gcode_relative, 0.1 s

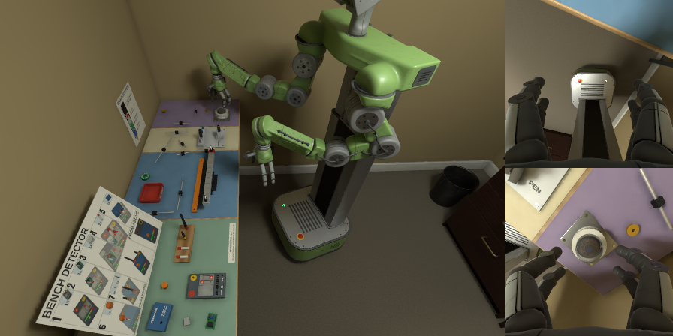R 418 -552 106, 0 0 -100, 47 -88 0, 79, tips 18 -47 147, 18 47 147, -18 47 147, -18 -47 147. L 386 45 102, 0 0 -100, 0 -100 0, 126, tips 18 74 147, 18 -74 147, -18 -74 147, -18 74 147. Base. Camera 684 751 974, -22 -63 -74, -94 34 -1

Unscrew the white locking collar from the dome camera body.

T1 G91 G1 X0.2 Y0.2 Z-9.0 A0.1 B0.0 C-1.6 S78.8
